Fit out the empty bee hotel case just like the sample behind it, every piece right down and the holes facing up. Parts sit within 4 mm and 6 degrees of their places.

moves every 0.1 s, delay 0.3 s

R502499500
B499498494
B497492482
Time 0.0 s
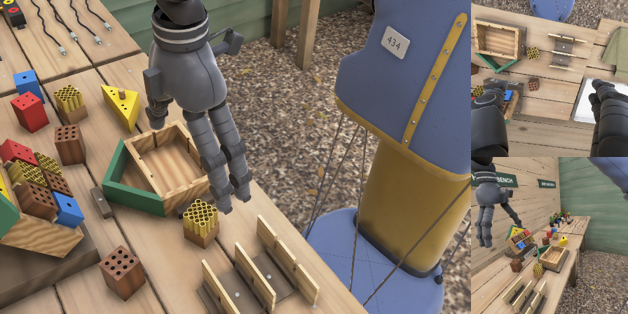C547 R479616360500600500562501422153t500408677i515590678m485590678e471513469

B496487471
B496487471
B498492482
hold
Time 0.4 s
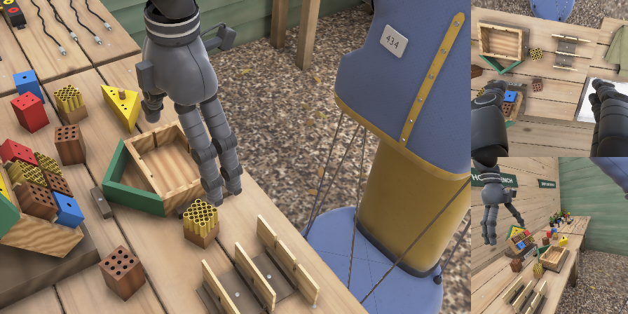C547 R476616366500600501559501420153t500408677i515590678m485590678e471513474

hold
hold
hold
hold
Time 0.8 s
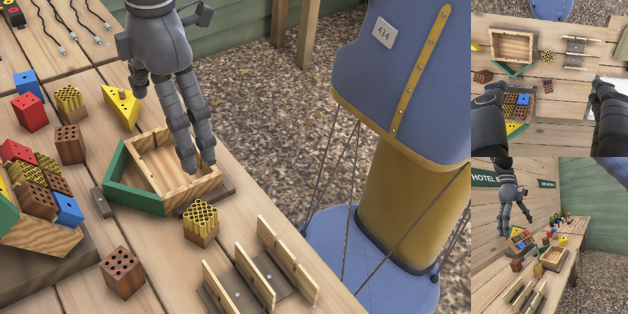C547 R470616376500600500556500417153t500408677i515590678m485590678e470514485

R509509502500497500500t500507500i500494500m500494500
R517521499500492500500t500512500i500488500m500488500
R524530499500483500500t500511500i500489500m500489500
R526532501500473499500t500509499i500490499m500490499e494508494
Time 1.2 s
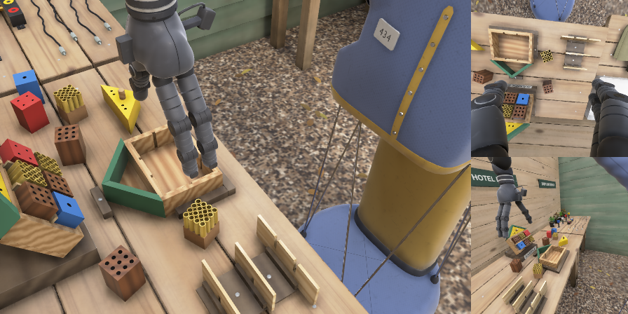C547 R470616376500600500556500417153t500408677i515590678m485590678e470513485

R528534503500468499500t500507499i500489499m500489499e495507492
R527533503500468499500t500506500i500489500m500489500e495508491
R527533503500468498500t500506500i500488500m500488500e494510489
R526534502500467498500t500507500i500487500m500487500e494510488
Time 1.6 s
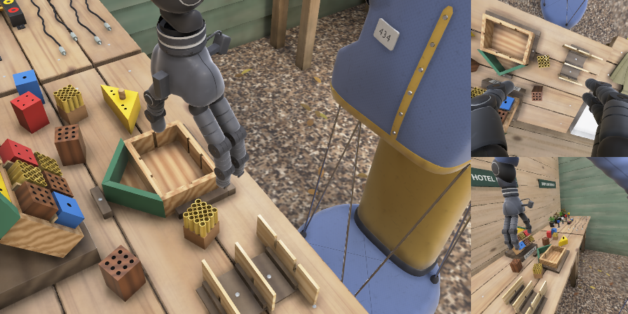C547 R479629376500600501578500437131t500422677i515576678m485576678e468517483

R525534502499467498500t500508500i500488500m500488500e495510487
R526534502499467498500t500508500i500488500m500488500
R527532502499468498500t500508500i500488500m500488500
R527533502499468498500t500509500i500488500m500488500
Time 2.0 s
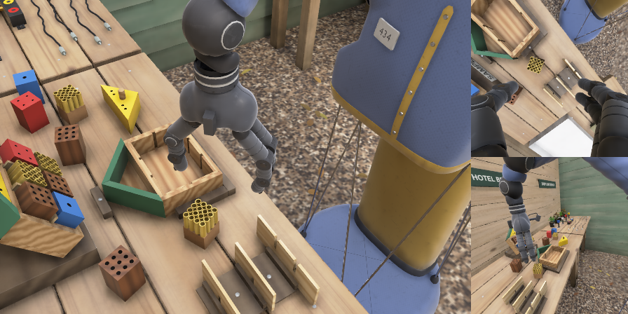C547 R490644377502600502598499481108t500430677i515561678m485561678e466519478

R527534502499468498500t500509500i500488500m500488500e498511481
R526535502499470498500t500510500i500488500m500488500e499511480
R523531502499480498500t500510500i500488500m500488500e497513482
R519525502499489499500t500511500i500488500m500488500
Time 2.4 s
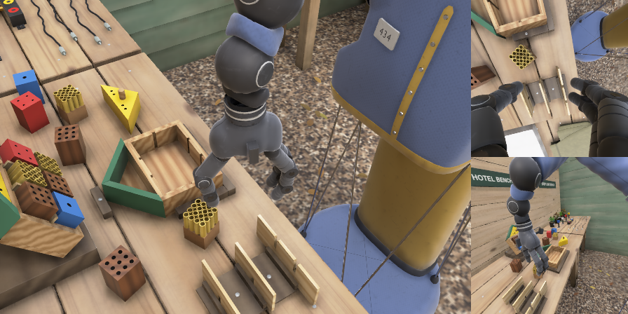C547 R501659378504600503596496529085t500440677i515547678m485547678e465523471

R512516501t500512500i500488500m500488500
R507508501t500512500i500495500m500495500
R504503500t500512500i500495500m500495500
R502501500t500512500
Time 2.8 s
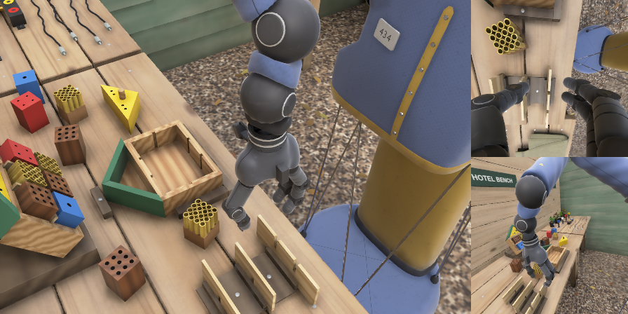C547 R509671379505600503585494552062t500451677i515535678m485535678e466528462

Rt500501500i500499500m500499500
Rt500506498i500493498m500493498
Rt500504500i500499500m500499500
hold
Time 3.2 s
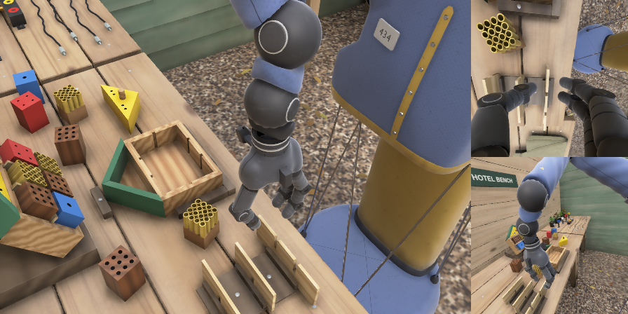C547 R510674379505600503585494553038t500467677i515527678m485527678e465529461

Rt500503501
Rt500505499i500497499m500497499
Rt500502500i500501500m500501500
hold
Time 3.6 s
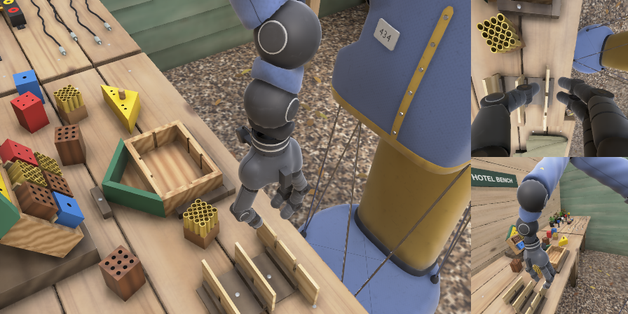C547 R510674379505600503585494553032t500471677i515525678m485525678e465529461

R502498499
R503498499
hold
hold
hold
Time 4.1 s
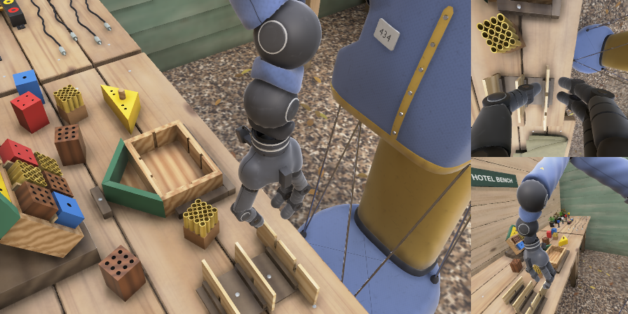C547 R510673379505600503585494553031t500473677i515526678m485526678e465529461

R500506499t500505500i500496500m500496500
R499513498
R499519498t500505500i500496500m500496500
R499521499t500505500i500496500m500496500
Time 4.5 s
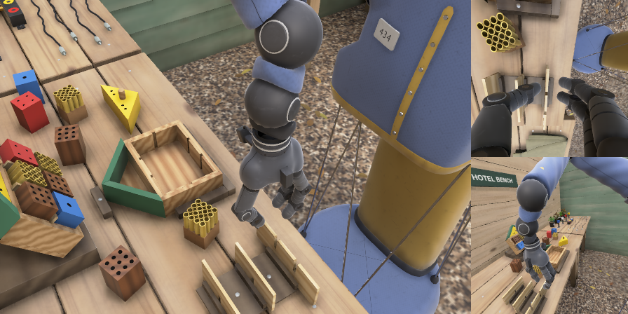C547 R510673379505600503585494553031t500473677i515526678m485526678e465529461

R500517500t500505500i500496500m500496500e496511491
R501511500t500505500i500496500m500496500
R502505500t500505500i500496500m500496500
Rt500505500i500496500m500496500
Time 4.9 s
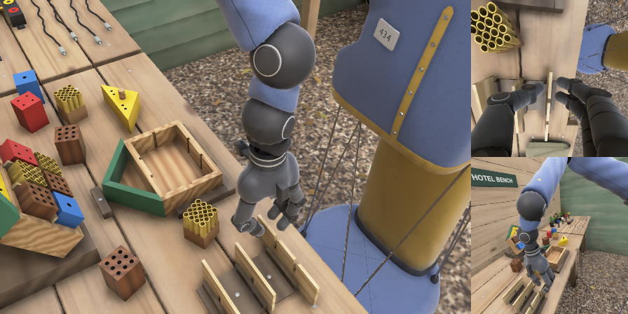C547 R509682379505600503585494553020t500479677i515521678m485521678e463534457

Rt500505500i500496500m500496500
Rt500505500i500496500m500496500
Rt500505500i500496500m500496500
Rt500502500i500495500m500495500
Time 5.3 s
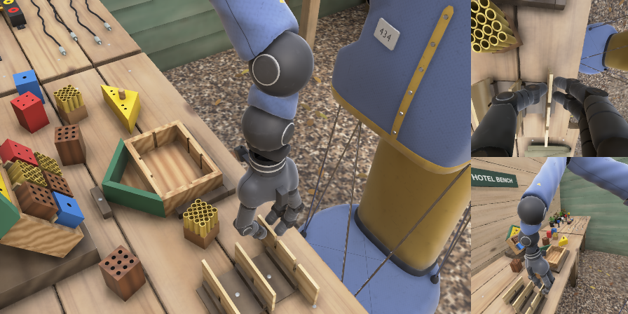C547 R509684379505600503585494553009t500485677i515517678m485517678e462536456

Rt500505498i500497499m500497499
Rt500514492i500490495m500490495
Rt500524487i500483492m500483492
Rt500525486i500481491m500481491
hold
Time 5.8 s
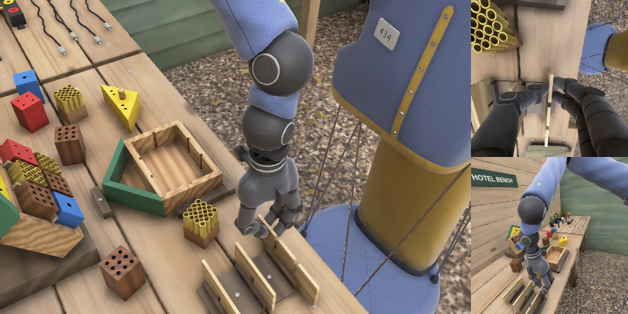C547 R509684379505600503585494553003t500488677i515513678m485513678e462536456

Rm500481491
R501497500
R501493500
R501482500
R500472501
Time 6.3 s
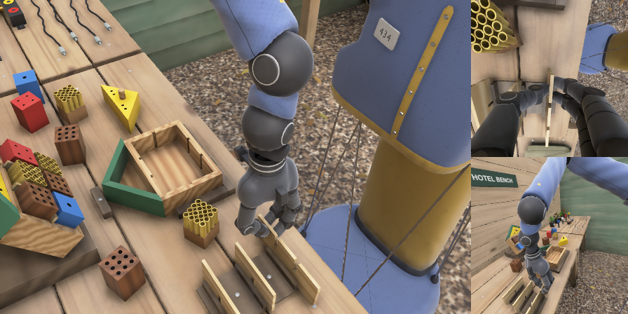C547 R509684379505600503585494553000t500491676i515513677m485513677e462536456

R491462510e504478529
R479459523e500476544
R467467535e492483556
R460480542500500499500e487492559
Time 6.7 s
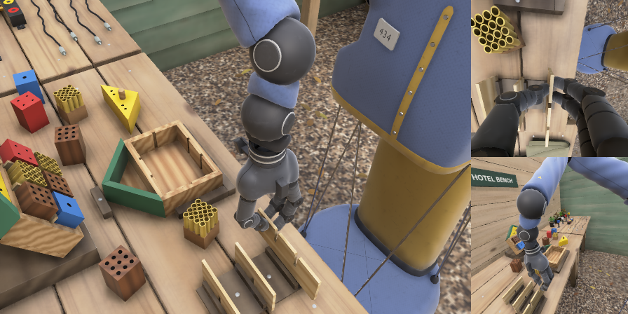C547 R509678379505600502585495553000t500491676i515513677m485513677e463532459

R456489546e485498561
R455493546500500500500e486501560
R456496546e488504558
R456497546500500500500e491505557
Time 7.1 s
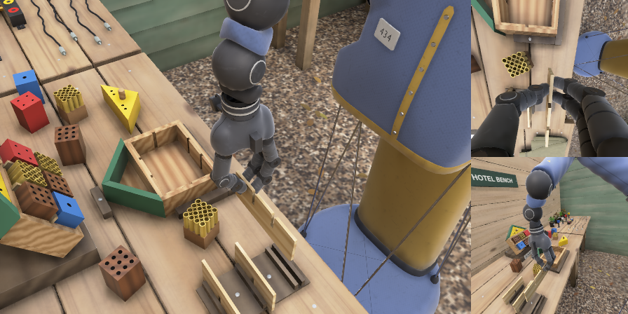C547 R497665392506600502585494553000t500491676i515513677m485513677e461524482

R456498547e493507556
R456499547e494508554
R456501546500500501500e496510551
R458502544
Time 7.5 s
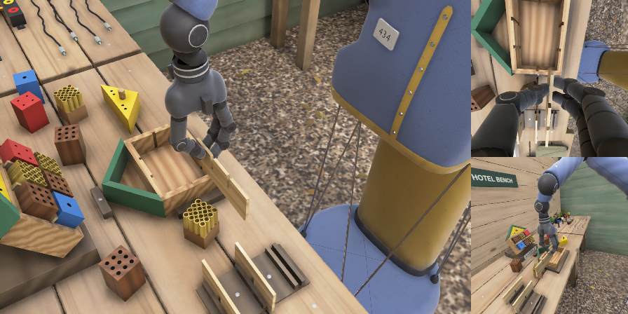C547 R477663412507600501585494553000t500491676i515513677m485513677e456525508

R466503536e490524542
R475504526e484533534
R486506515e485529521
R494505506e488521510
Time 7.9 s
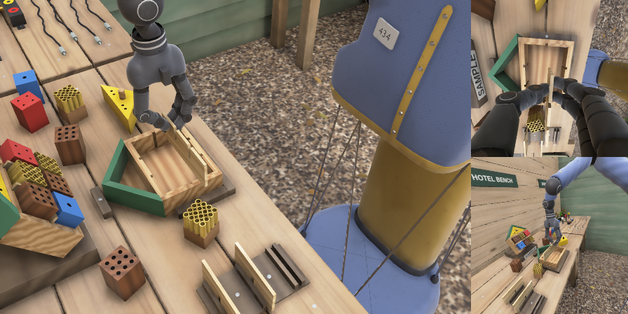C547 R459663432507600500585494553000t500491676i515513677m485513677e455529531

R500503500e491515504
R501501500e493513503
hold
R501498500500500500500
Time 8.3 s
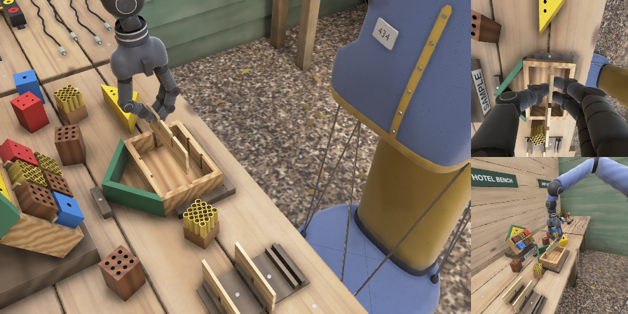C547 R451666439507600500584494553000t500491676i515513677m485513677e449540541

hold
hold
hold
R503501499502500499500
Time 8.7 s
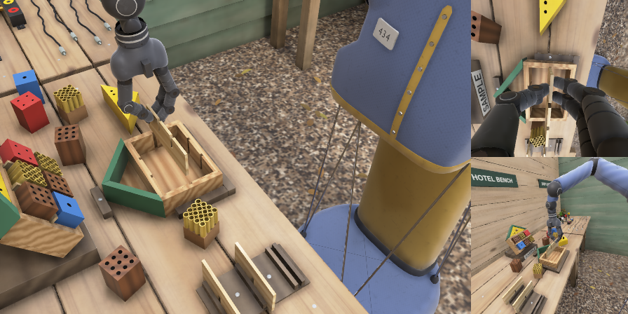C547 R451666439507600500585494553000t500491676i515513677m485513677e448543542

R505503499503500499500
R504506498502500499500e494508494
R502507499e491515501
R501508500e490518503
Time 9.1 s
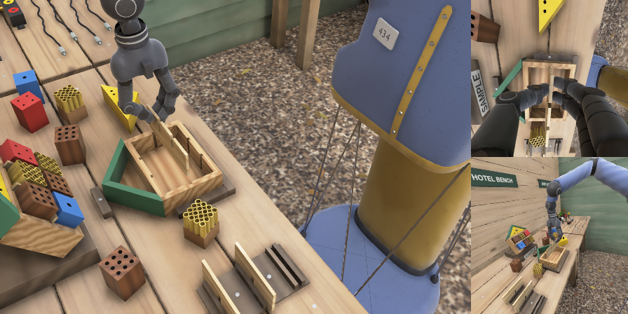C547 R451667439508600502584493553000t500491676i515513677m485513677e448543541

R501508501e491517503
R502511500e493515500
R503513498
R503517498
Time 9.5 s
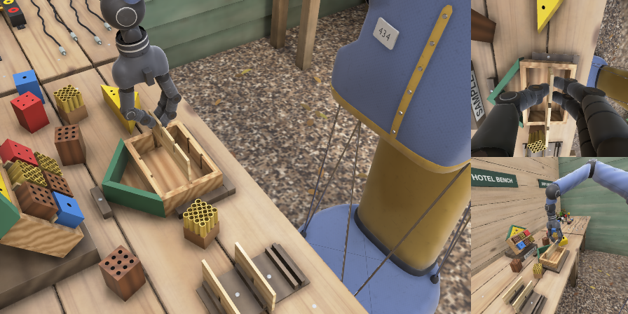C547 R452671439508600503584491553000t500491676i515513677m485513677e445547539

R502520499
R501521500
R501516500
R501509500
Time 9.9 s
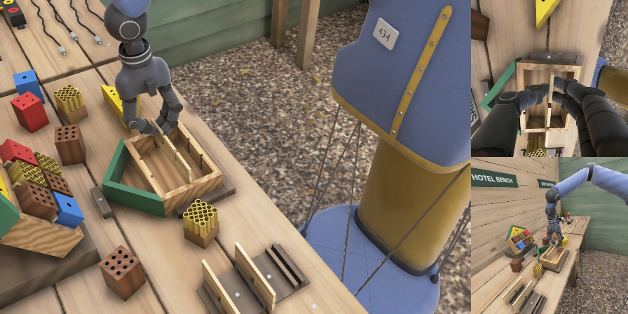C547 R452677439508600503584491553000t500491676i515513677m485513677e442552538

hold
R502498500
hold
Rt500518491i500485494m500485494
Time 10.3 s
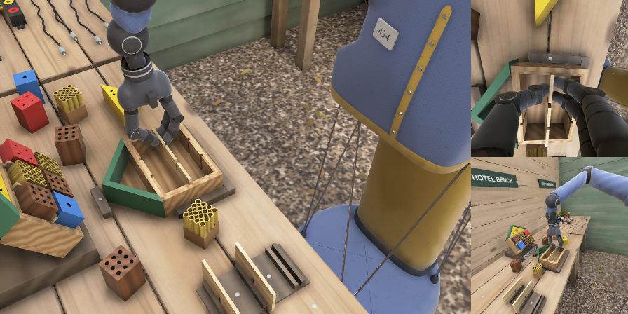C547 R452684439508600503584491553000t500491676i515513677m485513677e440556536

R501499499t500506497i500495498m500495498
R501500499t500499500i500501500m500501500
Rt500498500i500502500m500502500
R502500500t500497500i500503500m500503500
R502498500t500496500i500504500m500504500
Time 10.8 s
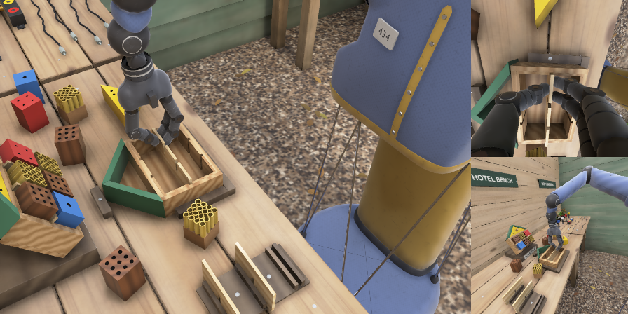C547 R452683439508600503584492553000t500490676i515513677m485513677e440556536

R501494500t500484500i500513500m500512500
R501483500t500486500i500510500m500510500e505491503
R504474496
R514474479t500496500
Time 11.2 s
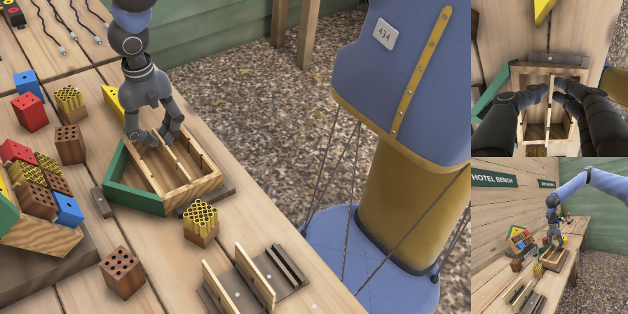C547 R452684439508600503584492553007t500487676i515516678m485516678e440557536

R525481461e501486463
R532489449e499488448
R535493445500500501500e500491442
R536497445e501495441
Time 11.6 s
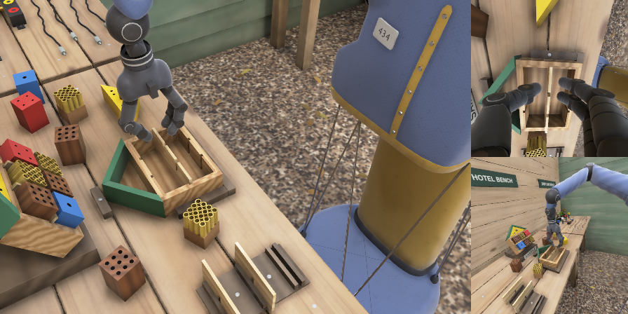C547 R454675436508600502584492553031t500473676i515526678m485526678e442551535

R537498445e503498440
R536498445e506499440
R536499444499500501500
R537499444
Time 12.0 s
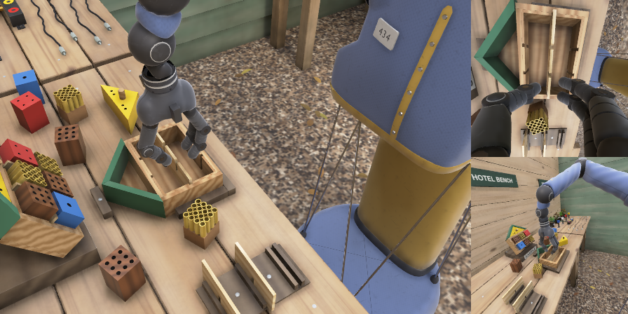C547 R468673413507600504584492553031t500473676i515526678m485526678e442546509

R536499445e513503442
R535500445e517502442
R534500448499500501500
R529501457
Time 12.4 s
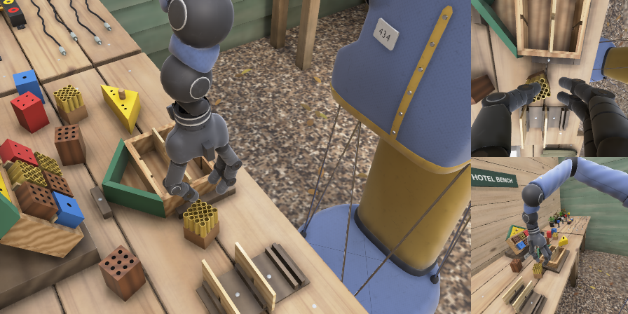C547 R482672390506600504585493553031t500473676i515526678m485526678e446545483

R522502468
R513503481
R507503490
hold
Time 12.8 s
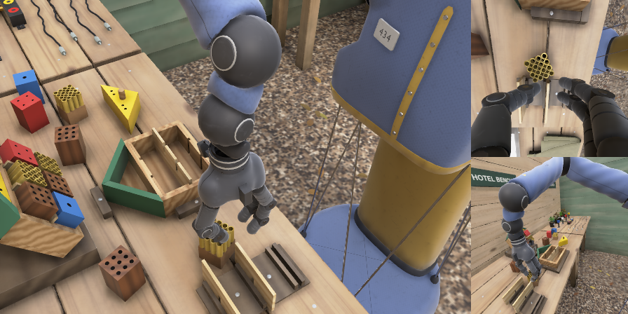C547 R495673368504600504585494553031t500472676i515526678m485526678e454545459

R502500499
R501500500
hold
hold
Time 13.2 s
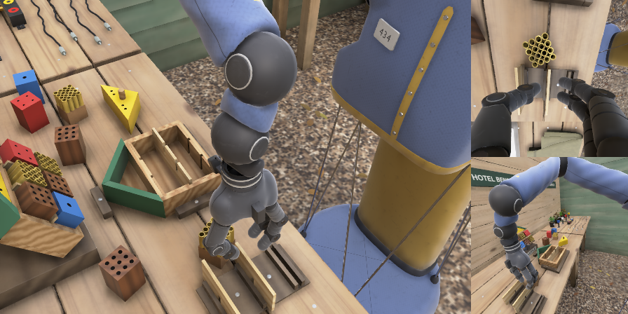C547 R499674363505600503585494553031t500472676i515526678m485526678e456547454

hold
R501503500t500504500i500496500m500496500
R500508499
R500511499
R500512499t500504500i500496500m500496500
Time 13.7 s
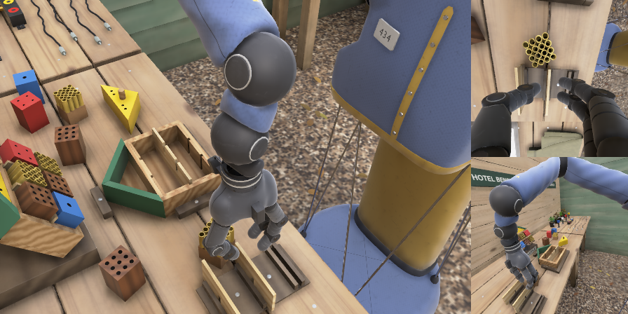C547 R499675363505600503585495553031t500472676i515526678m485526678e456547454

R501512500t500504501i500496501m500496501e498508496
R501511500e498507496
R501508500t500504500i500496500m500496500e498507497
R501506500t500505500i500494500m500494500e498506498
